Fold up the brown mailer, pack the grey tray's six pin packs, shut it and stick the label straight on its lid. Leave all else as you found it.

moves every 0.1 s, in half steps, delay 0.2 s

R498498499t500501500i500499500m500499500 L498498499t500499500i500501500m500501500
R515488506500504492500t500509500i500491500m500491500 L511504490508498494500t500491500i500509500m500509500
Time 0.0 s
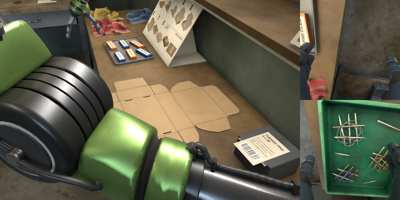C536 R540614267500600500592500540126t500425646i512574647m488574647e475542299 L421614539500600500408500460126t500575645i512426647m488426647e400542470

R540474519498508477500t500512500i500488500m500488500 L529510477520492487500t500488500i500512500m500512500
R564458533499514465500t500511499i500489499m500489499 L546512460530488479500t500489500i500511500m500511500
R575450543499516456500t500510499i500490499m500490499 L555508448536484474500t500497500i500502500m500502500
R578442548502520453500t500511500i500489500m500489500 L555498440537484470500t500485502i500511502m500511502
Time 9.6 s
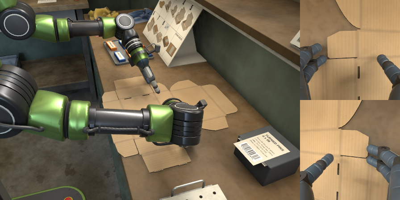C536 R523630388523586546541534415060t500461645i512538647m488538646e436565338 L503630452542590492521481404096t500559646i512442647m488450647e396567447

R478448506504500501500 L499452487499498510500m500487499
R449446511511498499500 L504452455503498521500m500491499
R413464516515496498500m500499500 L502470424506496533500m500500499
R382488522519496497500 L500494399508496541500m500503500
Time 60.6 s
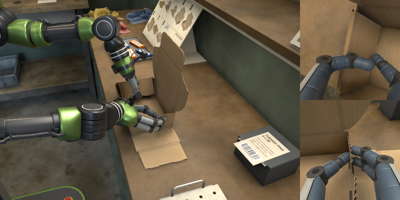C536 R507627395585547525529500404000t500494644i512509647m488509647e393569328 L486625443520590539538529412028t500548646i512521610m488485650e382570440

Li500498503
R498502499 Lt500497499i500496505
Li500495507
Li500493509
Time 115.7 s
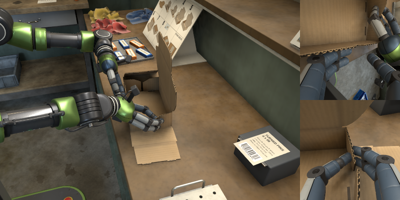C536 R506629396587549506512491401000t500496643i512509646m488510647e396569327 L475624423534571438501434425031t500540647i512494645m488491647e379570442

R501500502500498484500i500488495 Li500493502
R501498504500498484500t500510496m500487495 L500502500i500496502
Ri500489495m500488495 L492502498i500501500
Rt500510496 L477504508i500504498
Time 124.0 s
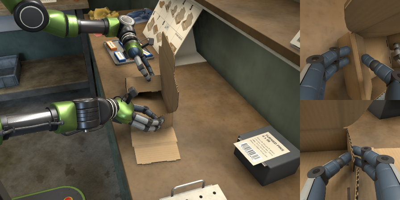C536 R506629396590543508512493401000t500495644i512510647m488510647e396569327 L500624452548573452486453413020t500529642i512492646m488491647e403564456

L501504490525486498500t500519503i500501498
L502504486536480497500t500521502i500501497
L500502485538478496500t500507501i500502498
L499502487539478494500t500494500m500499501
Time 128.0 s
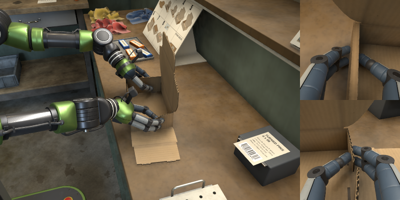C536 R506629396590543507512493401000t500495644i512510647m488510647e396569327 L500631450571569511514500401010t500520642i512494649m488492647e377570441

Lt500514500i500498498
Lt500519499i500493499
L501500496t500497502i500507497m500504498
L502498494t500477497i500517494m500512495
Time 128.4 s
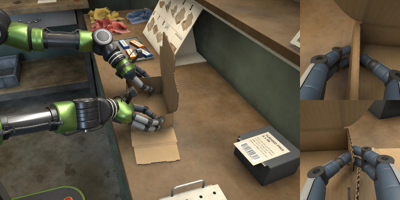C536 R506629396590543507512493401000t500495644i512510647m488510647e396569327 L500631450572569511515500401018t500528643i512494648m488492647e377570441

L502498492t500464491i500527488m500519491
L501500488t500470489i500529484m500523488
Lt500482493i500530482m500524486
hold
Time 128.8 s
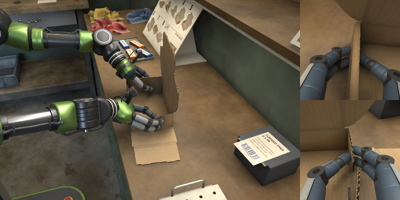C536 R506629396590543507511493401000t500495644i512510647m488510647e396569327 L500631450572569511515501401004t500518641i512497647m488496646e377570441

hold
L496498491m500523487
Lt500482492
hold
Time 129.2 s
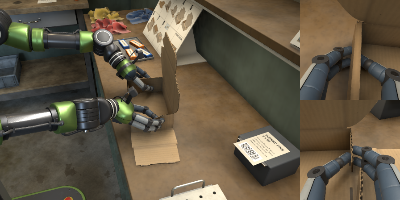C536 R506629396590543508512493401000t500495644i512511647m488510647e395569326 L501631450572569512515501401003t500517641i512498647m488497645e377570441

hold
L496500493499502496500
L495502495500502492500
L493504494501502488500
L493506496501502488500
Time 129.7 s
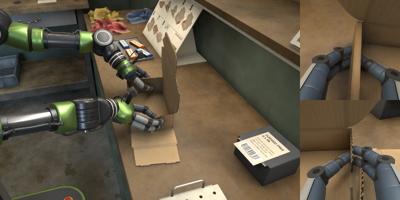C536 R506629396590543508512493401000t500495644i512511647m488509647e395569326 L501631449572568511515501401003t500517641i512498647m488497646e377570441

L493506496501502488500
L495508497501500488500
L495508497501500488500
L495510497501502490500
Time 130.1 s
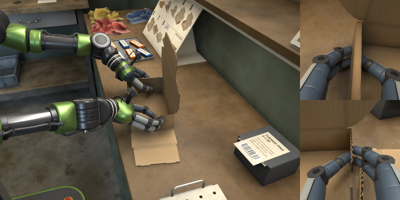C536 R506629396590543508512493401000t500495644i512511647m488509647e395569326 L501631449577563512515501401003t500518642i512498647m488497646e376570441

Li500529481m500521488
hold
L495508497
L495508497501500498500
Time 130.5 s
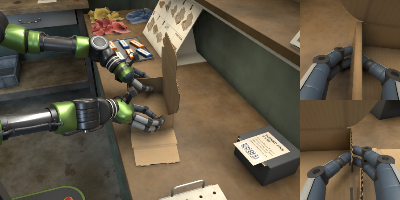C536 R506629396590543507512493401000t500495644i512511647m488509647e396569327 L501631450580559512515501401003t500518642i512498647m488498645e375570441

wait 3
L495512497500502494500m500520489
L495514497500502492500
L494516498501502488500
L494518498503500488500
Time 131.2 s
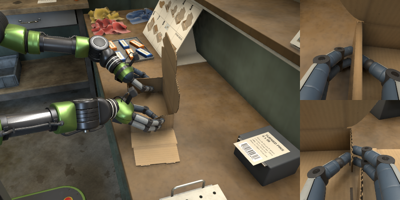C536 R506629396590543507512493401000t500495644i512511647m488509647e396569327 L501631450580559512515501401003t500518642i512499647m488498645e375570441

L494522498502500486500t500479491i500525485m500520488
L494524498502500486500
Rt500510495i500486494m500493497
hold
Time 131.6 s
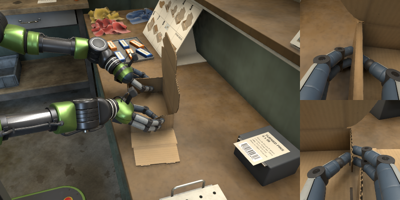C536 R506629396590543507512493401000t500495644i512511647m488509647e396569327 L501631450582556513515500401003t500519642i512499647m488499645e374570441

hold
L495524497501502488500
hold
hold
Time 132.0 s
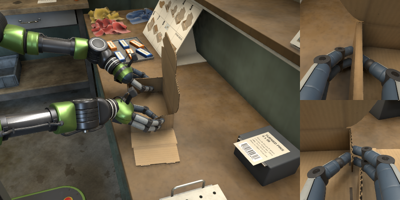C536 R506629396590542507511493401000t500495644i512511647m488510647e396569327 L501631450582556513515502401003t500519642i512499647m488499645e374570441

L495528497
L495530497496498491500
L495532497
L495534497494498492500
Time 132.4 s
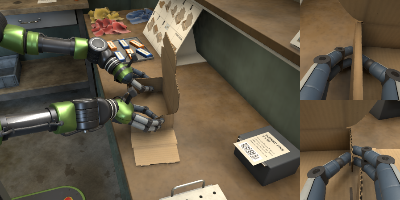C536 R506629396590542507511492401000t500495644i512511647m488510647e396569327 L501631450582555513514503401003t500519642i512499647m488499645e374570441

L495536497
L495536497494498492500
hold
hold
hold
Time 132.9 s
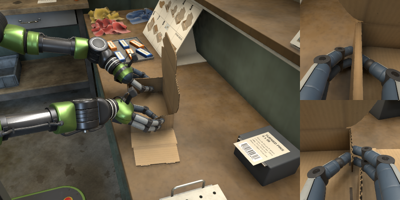C536 R506629396590542507511493401000t500495644i512511647m488510647e396569327 L501631450582556513514503401003t500519642i512499647m488499645e375570441

Lt500480492i500523486m500518490
L495532497497500489500t500486495i500518489m500514493
L495532497499500487500t500491498i500515492m500510496
L495530497500500485500t500494499i500512493m500508496
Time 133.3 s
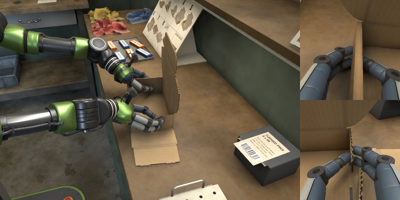C536 R506629396590542507511493401000t500495644i512511647m488510647e396569327 L501631450582556513514502401003t500519642i512499647m488499645e375570441

Lt500496499i500511494m500506497
Lt500497500i500510495m500505498
Lt500498500i500509495m500504498
Lt500498500i500508496m500503499
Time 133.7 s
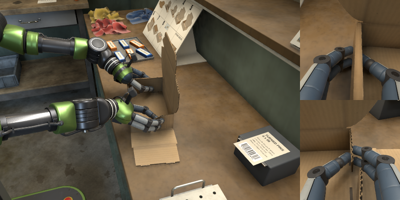C536 R506629396590542507511492401000t500495644i512511647m488510647e396569327 L500631450583555513513504401005t500521643i512499647m488499645e374570441

Lt500498500
Lm500502499
Lt500499500i500507497
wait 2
L499524498495498495500i500507496
L501516498496500499500t500497499m500504498
L502508499498500499500
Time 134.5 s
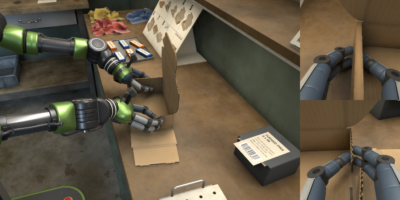C536 R506629396590542507511493401000t500495644i512511647m488510647e396569327 L500631450583554513513504401006t500522644i512499648m488499645e374570440

L506500500502502499500t500496499m500504499
L506496500507502496500
L506494502505502497500
hold
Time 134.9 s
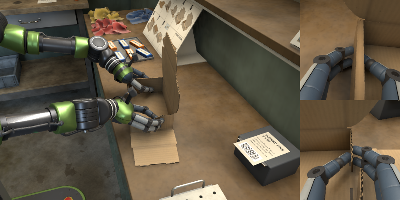C536 R506629396590543507511492401000t500495644i512511647m488509647e396569326 L500632450580558513514502401006t500522644i512500647m488499645e374570441

Rm500494498 L504496501
hold
hold
hold
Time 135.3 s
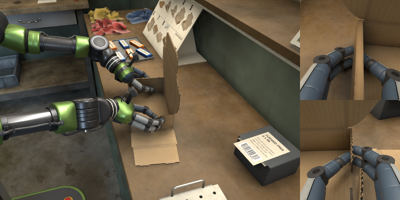C536 R506629396590543507511492401000t500495644i512511647m488509647e396569327 L501631450580558513513504401006t500523644i512500647m488500646e375570441

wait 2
Lt500493498i500508496m500505497
Lt500484494i500514492m500512493
Lt500474488i500521487m500519488
Lm500518489
hold
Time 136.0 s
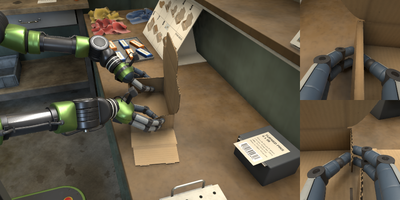C536 R506629396590543507511493401000t500495644i512511647m488510647e396569327 L501631450581558513513504401004t500522644i512501646m488501645e375570441

Li500521487
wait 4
L500498500
hold
L500496500
hold
hold
hold
R500500500500500500500
hold
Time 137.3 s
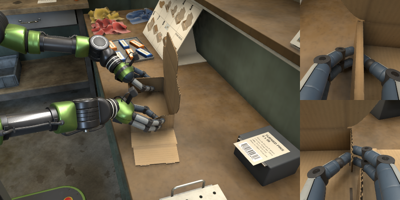C536 R506629396590543507511493401000t500495644i512511647m488510647e396569327 L501631450581558513513505401003t500521644i512501646m488501645e375570441

hold
L498500499
R500500500500500500500
hold
hold
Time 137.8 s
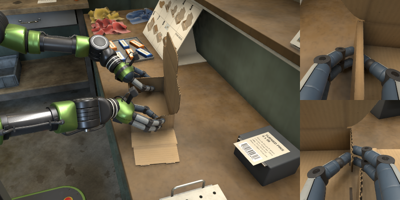C536 R507629396590543507511493401000t500495644i512511647m488510647e396569327 L501631450581558513513505401003t500521644i512501646m488501645e375570441

hold
R498500499m500495499
Rt500505497i500493497m500497499
Rt500499500i500501500m500500499
Rt500498500i500502500m500501500
Rt500497500i500503500m500503500
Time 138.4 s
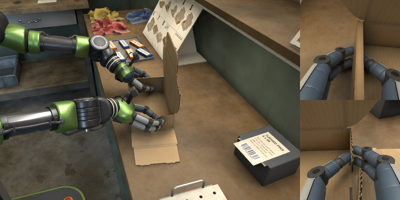C536 R507629396590544507511493401000t500495644i512511647m488510647e396569327 L501631450581558513513504401003t500521644i512501646m488501645e374570441

Rt500497500i500503500m500503500
hold
Ri500500499
Rt500499500i500499500
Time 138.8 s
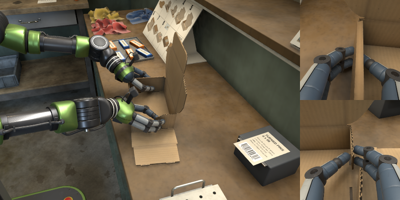C536 R506629396589544507511493401005t500491644i512515647m488513647e396569327 L501631450581557513513504401003t500521643i512501646m488501645e374570441

R498498501499500496500
R493500502498500493500
R491500502496500493500
R489502501
R489502501
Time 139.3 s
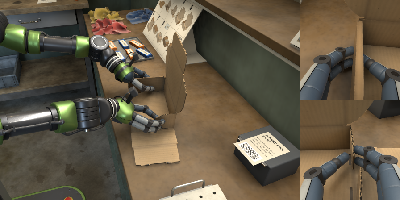C536 R506629396590543507511493401007t500490644i512515648m488514647e396569326 L501631450581557513513504401003t500521643i512501646m488501645e374570441

hold
hold
hold
Rt500498501i500497499m500498499
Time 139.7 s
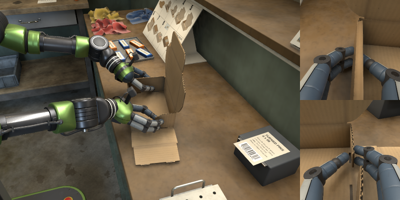C536 R505629396590543507511493401007t500490644i512514648m488514647e395569326 L501631450581557513513504401003t500521643i512501646m488501645e374570441

Rt500502501i500492499m500493499
hold
Rt500504501i500494500
Rt500499500i500499499m500495500
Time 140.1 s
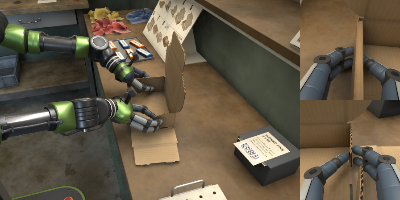C536 R505629396590543507511493401003t500490645i512511647m488510647e395569326 L501631450581557513513504401003t500521643i512501646m488501645e374570441

Rt500503498i500496498m500498499
Rt500508496i500493497m500496498
Rt500512494i500490496m500494496
Rm500493497
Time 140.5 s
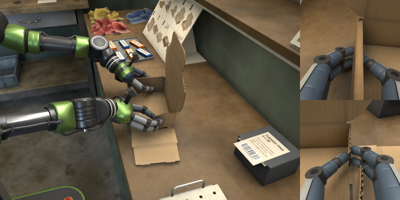C536 R505629396590544507511493401000t500491645i512509647m488507647e395569326 L501631450581557513513504401003t500521643i512501646m488501645e374570441

Ri500489496 Li500520488m500519489
hold
Rm500492497
Lt500481492i500517491m500516491
R495500503497500495500 L499502498t500484494i500514492m500513492
R495502503497500497500 L499504498501500498500t500486496i500512494m500511494
L499506498499500496500t500488496i500511494m500510494
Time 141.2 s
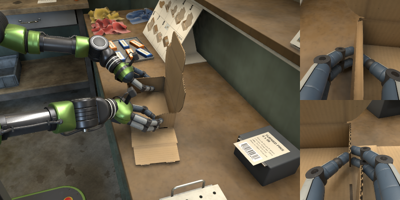C536 R505629396590544506511493401000t500492645i512509647m488507646e395569326 L501631450581557513513504401003t500521643i512501646m488501645e374570441

R493502502497500497500 L497510497t500489497i500511495m500509495
L497512497497500495500t500490497i500510495
L497516497498500493500t500491497
L497520497498498491500i500509496m500508496
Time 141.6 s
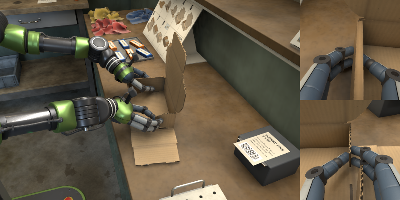C536 R505629396589545506511493401000t500492645i512509647m488507646e395569326 L501631450582556513513504401004t500521644i512500646m488500645e374570441

L495524497498498491500t500492498
L495528497499498489500i500509495m500507497
L495528497
L495528497
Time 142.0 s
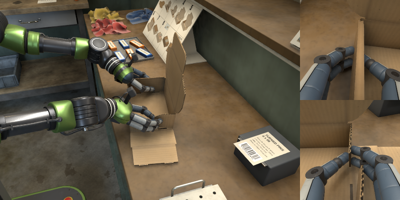C536 R505629396589545506511492401000t500492645i512509647m488507646e395569326 L501631450582555512514501401004t500522644i512501647m488500645e375570441

hold
L497526497503500488500
hold
R499500502497498495500
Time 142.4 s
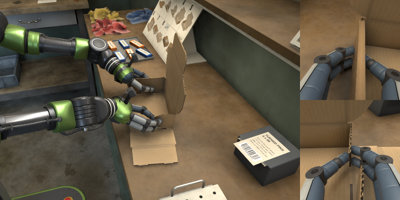C536 R505629396589545506510493401000t500492645i512509647m488507646e395569326 L501632450582556512514500401004t500522644i512501646m488500645e375570441

L497526495
hold
Li500508496m500506497
hold
L499522498500500492500
L501514498501500496500
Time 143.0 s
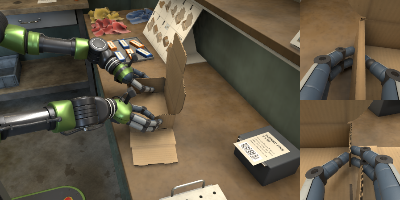C536 R505629396589545506511492401000t500492645i512509647m488507646e395569326 L501631450582555512514501401005t500522644i512501646m488500645e375570441

R499500504 L502506501500500500500
R499502504499498498500 L504498501502500501500
R497502503498498499500 L506496502502500501500
R497504503
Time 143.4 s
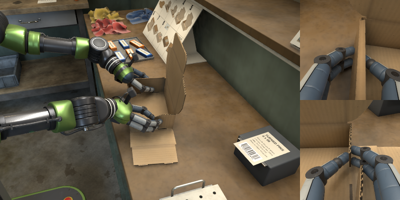C536 R505630396589545506510492401000t500492645i512509647m488507646e395569326 L501632450581557511514500401005t500522644i512501646m488500645e375570441

R495504503496498499500
R495506503498498499500t500509496i500489494m500492496
hold
R495504503498498499500
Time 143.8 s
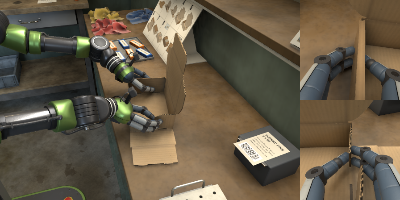C536 R505630396588547506510492401000t500492644i512509647m488507646e395569326 L501631450581558511514500401005t500522644i512501646m488500645e375570441

R495504503
hold
hold
hold
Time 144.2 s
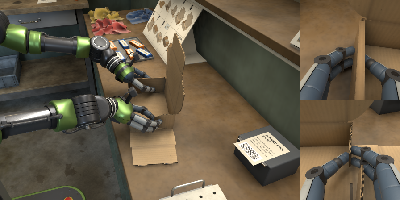C536 R505630396588548506511492401000t500492645i512509646m488507646e395569326 L501631450581558511514501401005t500523644i512501646m488500645e375570441

hold
R494506500
R494508500498500501500
R492510500497500503500
hold
R493510502497498503500
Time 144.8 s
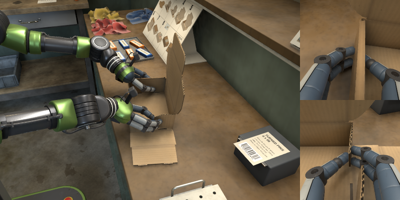C536 R505630396588548506511492401000t500492645i512509646m488506646e395569326 L502631450581558511514501401005t500523644i512501646m488500645e375570441

hold
L498502499501500496500
R494508500 L498508499502498494500
L497512497502498492500
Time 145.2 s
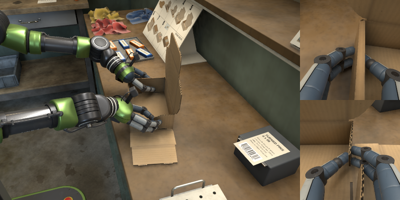C536 R504631396586551506511492401000t500492645i512509646m488506646e395569326 L502631450581558511514501401005t500523644i512501646m488500645e375570441

L495518497501498490500
L495522495501498488500
L495526495503498488500
L495528495503498488500
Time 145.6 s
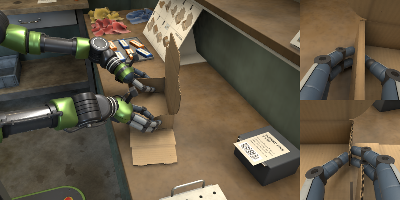C536 R504631396586551506512492401000t500492645i512509646m488506646e395569326 L502631450582556512514500401005t500523644i512501646m488500645e375570441

hold
L496526493
hold
Ri500489497
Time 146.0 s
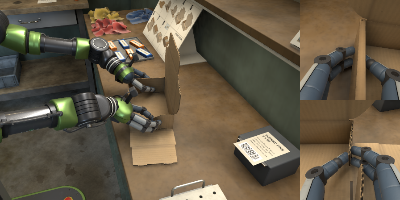C536 R504631396586551506512492401000t500492645i512509646m488506646e396569326 L501632450582556511514499401005t500523644i512501646m488500645e376570441

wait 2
L496530493504498486500
L494532490504498485500
L492534490
L492538490504496485500
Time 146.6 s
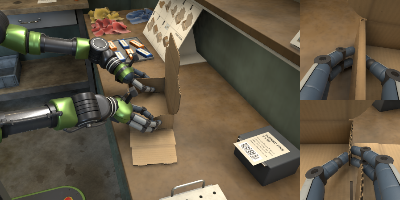C536 R504631396586551506511492401000t500492645i512509647m488506646e395569326 L501632450582556511514500401005t500523644i512501646m488500645e376570441

hold
L492542490
hold
hold
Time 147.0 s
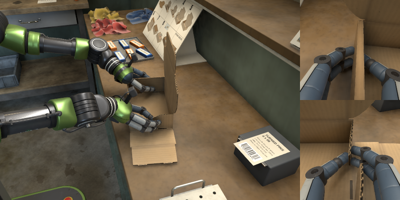C536 R504630396586550506511492401000t500492645i512509647m488506646e395569326 L501631450584553512511503401005t500522644i512501646m488500645e375570441

hold
L496536493495492497500t500493498i500508496
L499528496494492500500i500507497m500505498
L501520498493492502500t500494498m500504498
L501512498494494498500i500506497
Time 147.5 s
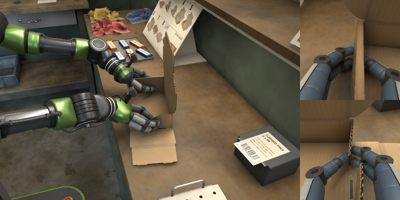C536 R504630396586550506511492401000t500492645i512509647m488506646e395569326 L501631450584553511511503401005t500522645i512501646m488500645e375570441

L502504499501496490500t500494498
L504498499505500481500
L506494500506500477500m500503498
L506492500505498474500t500494498
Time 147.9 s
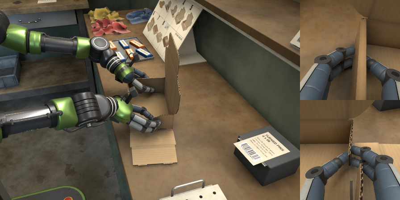C536 R504631396586551506511492401000t500492645i512509647m488506646e395569326 L501632450581558511514499401005t500523645i512502646m488500645e376570441

L506490500505498472500
L506490500505498472500
L506490500505498474500
L506490500506498477500
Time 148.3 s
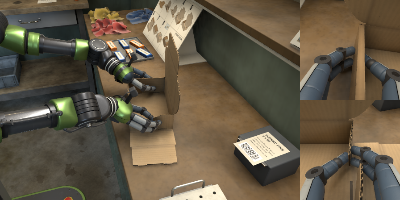C536 R504631396586551506511492401000t500492645i512509647m488506646e395569326 L502630450586550512514499401005t500523644i512502646m488500645e374570441

L507488498505498491500
Ri500488495m500494498 L509486498500498508500t500494499i500504498m500502500
L511486499498498524500
L512488501497498536500
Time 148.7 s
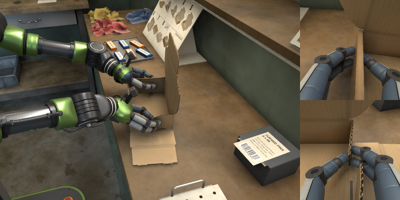C536 R504631396586551506511492401000t500492645i512509647m488506646e395569326 L502628450590542512514500401005t500524644i512502646m488501645e374570440

L510496503497498534500
L512506503497498526500m500504498
L512514503i500503498
L514518504m500503498
